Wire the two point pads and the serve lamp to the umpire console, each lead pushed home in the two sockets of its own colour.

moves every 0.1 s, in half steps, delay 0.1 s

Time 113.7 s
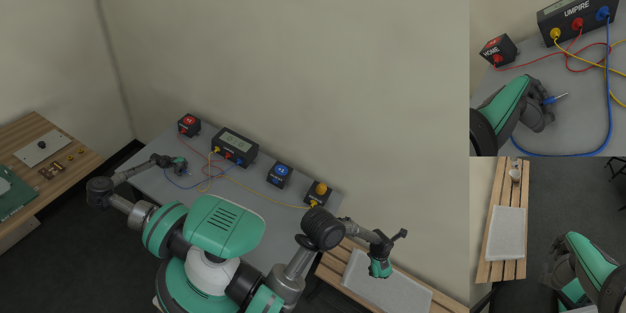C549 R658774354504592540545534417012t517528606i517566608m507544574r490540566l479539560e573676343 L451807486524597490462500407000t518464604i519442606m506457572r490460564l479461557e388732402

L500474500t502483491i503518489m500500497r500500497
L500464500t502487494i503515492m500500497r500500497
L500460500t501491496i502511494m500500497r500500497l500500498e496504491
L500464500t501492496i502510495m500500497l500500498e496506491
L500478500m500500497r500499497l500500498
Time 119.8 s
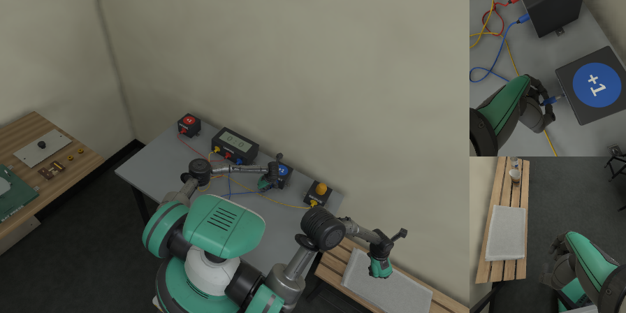C549 R658774354504592540545534417012t517528606i517566608m507544574r490540566l479539560e573676343 L569797461554584496574450455002t518466606i519443607m506455562r490456555l477458550e479741437

L507500510
L507500512t502488494i502511494m500500501r500501500
L507500512t502486492i502513492
L507498512t502484491i501515490
L510496513t503482490i500517488
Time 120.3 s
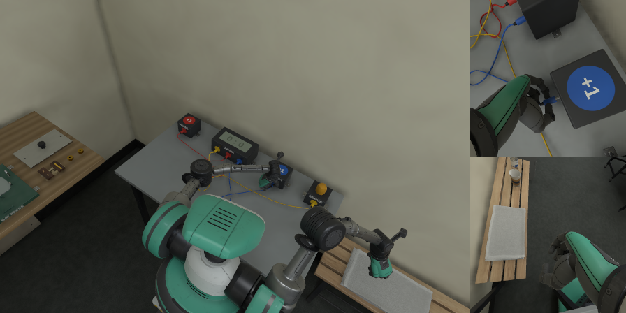C549 R658774354504592540545534417012t517528606i517566608m507544574r490540566l479539560e573676343 L570797463554584496574450455001t518465605i521443607m506455563r490457555l478458551e481742437

L510498513t504481489i503519488
L511498515t505480488i504519487
L509498516
L509498516l501500500
L509498516
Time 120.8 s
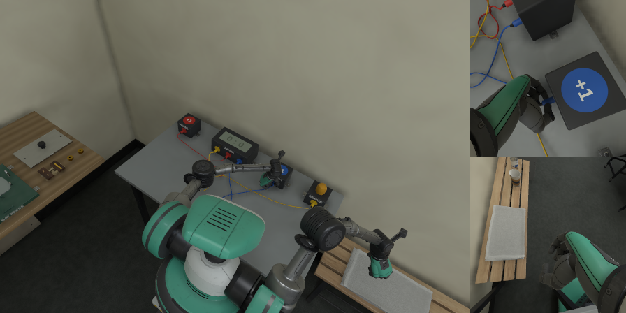C549 R658774354504592540545534417012t517528606i517566608m507544574r490540566l479539560e573676343 L571797465554584496574450455001t517464605i519443607m506455563r490457555l478458551e483741436

L510498518
L510498518
L510498518t504481489
L501500502
hold
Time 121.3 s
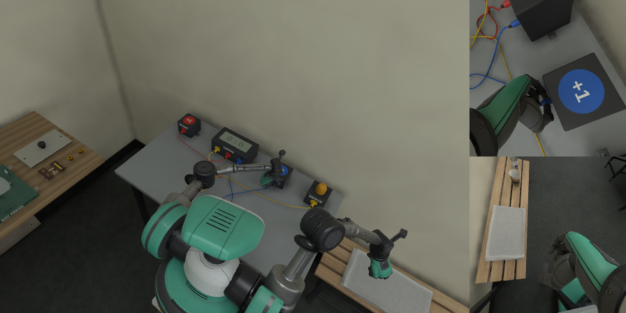C549 R658773354504592540545534417012t517528606i517566608m507544574r490540566l479539560e573676343 L572797466554584496574450456000t515464604i518442607m506455563r490457555l478458550e483742435

hold
hold
hold
hold
L501498502
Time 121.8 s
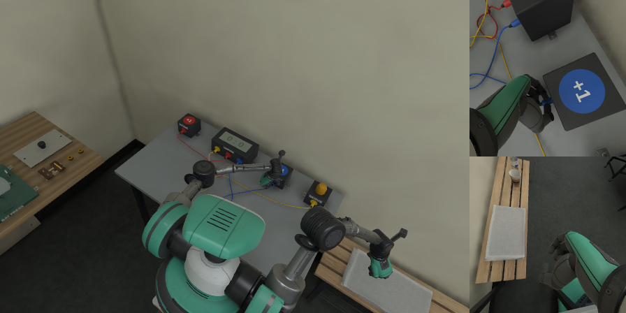C549 R658774354504592540545534417012t517528606i517566608m507544574r490540566l479539560e573676343 L572797466554584496574450455001t516464605i518443607m506455563r490457555l478458550e483742436

L498498501
L497498499
L497498497
L497498497t503482489i504518488
Lt502486492i503515491m500500499r500499499
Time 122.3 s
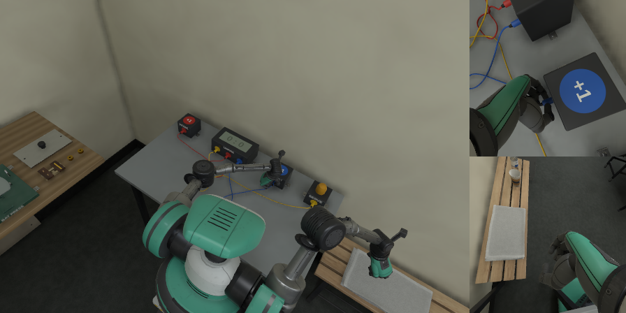C549 R658774354504592540545534417012t517528606i517566608m507544574r490540566l479539560e573676343 L571797465554584496574450455001t517465605i519443607m506455562r490456555l478458550e482742436

Lt502487493i503513492
Lt502485492i503515491
Lt502483490i503517489r500501500
Lt501491495i502509495r500501500
L499498498t501500500i500501500r500499500
Lt500501500i499499500r500499500
L497498497t500502500i499499500
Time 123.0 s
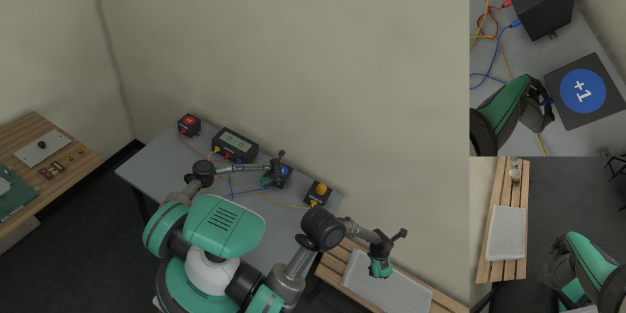C549 R658774354504592540545534417012t517528606i517566608m507544574r490540566l479539560e573676343 L571797465554584496574450455003t517466606i518441608m506455562r490456555l478458550e482742436

L492494497t500503500i500499499
L485486496t500503500i500498499
L473474492t499507501i499493499m500501505r500501502l500502503
L456462489t500504500i499494500m500501506r500502503l500501503
L436454484t500502500m500499507r500503507l501502506
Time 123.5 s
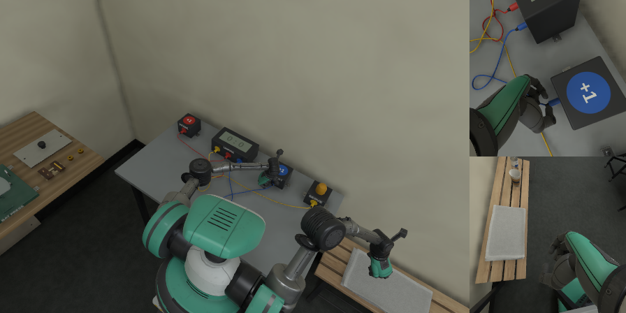C549 R658774354503592540545534417012t517528606i517566608m507544574r490540566l479539560e573676343 L566792464554584496574450455012t517473606i518435607m506456566r490457557l478459552e476740439

L418452477m500500506r500504505l501501503
L407454471498500501500m500500505r500501505l501502503e406482519
L403456468m500501504r500500504l501501503e403480514
L400458467m500501503
L400462465l500500502
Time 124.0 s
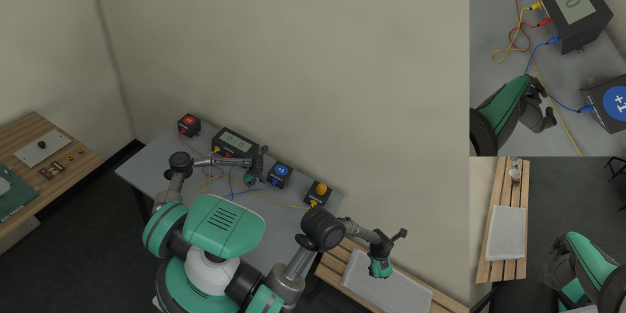C549 R658774354503592540545534417012t517528606i517566608m507544574r490540566l479539560e573676343 L544781457555584496574450455012t517472606i517434607m506456573r490460565l479461558e454736443

L406464469
L416468473l500500501
L436474478
L453482483
L472490490
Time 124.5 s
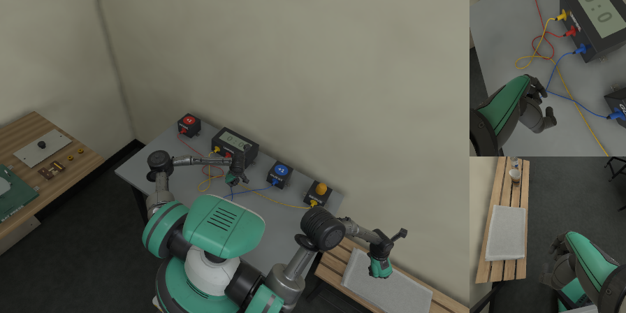C549 R658774354504592540545534417012t517528606i517566608m507544574r490540566l479539560e573676343 L525774450555584496574450455012t517472606i517434607m506457574r490459566l479461559e436735441

L488494497
hold
hold
hold
hold
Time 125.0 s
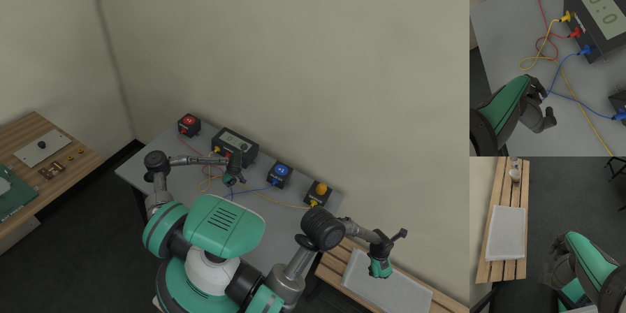C549 R658774354504592540545534417012t517528606i517566608m507544574r490540566l479539560e573676343 L523773450554584496574450456012t517472606i517434607m506457574r490459566l479461559e434734440

hold
hold
hold
hold
hold
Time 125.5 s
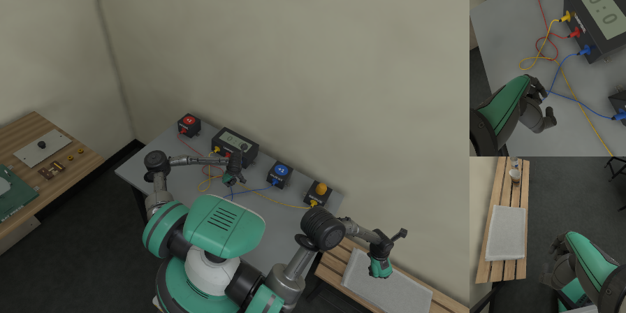C549 R658774354504592540545534417012t517528606i517566608m507544574r490540566l479539560e573676343 L523773450554584496574450456012t517472606i517434607m506457574r490459566l479461559e434734440

done
